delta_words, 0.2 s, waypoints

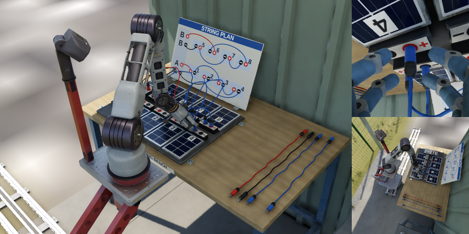R 10 1178 1583, 53 82 20, -35 0 94, 43, tips 18 -29 147, 18 30 147, -18 23 146, -18 -23 147. Camera 1267, -3 58 81, 100 6 0

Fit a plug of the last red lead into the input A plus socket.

R left 4 up 4 near 2 close 1t500500500i500500500m500500500r500500500
